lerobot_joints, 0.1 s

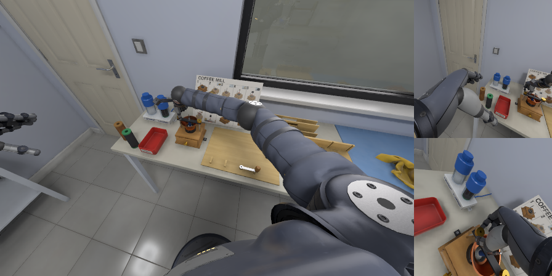R joints 75 17 -80 55 46 -61 54, 746 -138 159, 0 0 -100, 99 -15 0, 10, tips 16 30 124, 16 64 126, 7 45 70, -10 42 61, -21 41 56. L joints 21 55 9 115 79 -62 39, 542 296 401, 28 -70 -65, -95 -12 -28, 96, tips 15 12 123, 21 -106 124, 4 -106 125, -13 -107 122, -28 -104 102. Torso joints 783. Base. Head -24 49. Camera 122 -32 672, 60 -27 -75, -41 -91 0
{"right_j1.pos": 74.6, "right_j2.pos": 17.5, "right_j3.pos": -79.9, "right_j4.pos": 54.8, "right_j5.pos": 45.6, "right_j6.pos": -61.3, "right_j7.pos": 53.8, "right_grip.pos": 10, "right_thumb_x.pos": 16.4, "right_thumb_y.pos": 30.0, "right_thumb_z.pos": 124.0, "right_index_x.pos": 15.8, "right_index_y.pos": 64.2, "right_index_z.pos": 125.7, "right_middle_x.pos": 6.9, "right_middle_y.pos": 45.2, "right_middle_z.pos": 69.5, "right_ring_x.pos": -9.8, "right_ring_y.pos": 42.0, "right_ring_z.pos": 61.4, "right_little_x.pos": -21.1, "right_little_y.pos": 40.8, "right_little_z.pos": 55.7, "left_j1.pos": 20.8, "left_j2.pos": 54.6, "left_j3.pos": 8.5, "left_j4.pos": 114.6, "left_j5.pos": 78.9, "left_j6.pos": -61.8, "left_j7.pos": 38.9, "left_grip.pos": 100, "left_thumb_x.pos": 15.0, "left_thumb_y.pos": 12.0, "left_thumb_z.pos": 123.1, "left_index_x.pos": 21.1, "left_index_y.pos": -105.6, "left_index_z.pos": 124.2, "left_middle_x.pos": 4.0, "left_middle_y.pos": -106.2, "left_middle_z.pos": 125.3, "left_ring_x.pos": -12.6, "left_ring_y.pos": -106.9, "left_ring_z.pos": 121.5, "left_little_x.pos": -28.1, "left_little_y.pos": -104.4, "left_little_z.pos": 102.2, "t1.pos": 783.3, "forward.pos": 0.0, "left.pos": 0.0, "turn_left.pos": 0.0, "pan.pos": -23.9, "tilt.pos": 48.9}

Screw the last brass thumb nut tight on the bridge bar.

{"right_j1.pos": 74.6, "right_j2.pos": 17.5, "right_j3.pos": -79.9, "right_j4.pos": 54.9, "right_j5.pos": 45.6, "right_j6.pos": -61.4, "right_j7.pos": 53.8, "right_grip.pos": 15, "right_thumb_x.pos": 18.4, "right_thumb_y.pos": 25.0, "right_thumb_z.pos": 124.0, "right_index_x.pos": 14.8, "right_index_y.pos": 68.2, "right_index_z.pos": 125.7, "right_middle_x.pos": 6.9, "right_middle_y.pos": 45.1, "right_middle_z.pos": 69.2, "right_ring_x.pos": -9.8, "right_ring_y.pos": 42.0, "right_ring_z.pos": 61.4, "right_little_x.pos": -21.1, "right_little_y.pos": 40.8, "right_little_z.pos": 55.4, "left_j1.pos": 20.7, "left_j2.pos": 54.6, "left_j3.pos": 8.6, "left_j4.pos": 114.6, "left_j5.pos": 78.9, "left_j6.pos": -61.8, "left_j7.pos": 38.8, "left_grip.pos": 100, "left_thumb_x.pos": 15.0, "left_thumb_y.pos": 12.0, "left_thumb_z.pos": 123.1, "left_index_x.pos": 21.1, "left_index_y.pos": -105.6, "left_index_z.pos": 124.2, "left_middle_x.pos": 4.0, "left_middle_y.pos": -106.2, "left_middle_z.pos": 125.3, "left_ring_x.pos": -12.6, "left_ring_y.pos": -106.9, "left_ring_z.pos": 121.5, "left_little_x.pos": -28.2, "left_little_y.pos": -104.4, "left_little_z.pos": 102.2, "t1.pos": 783.3, "forward.pos": 0.1, "left.pos": 0.0, "turn_left.pos": 0.0, "pan.pos": -23.9, "tilt.pos": 48.9}
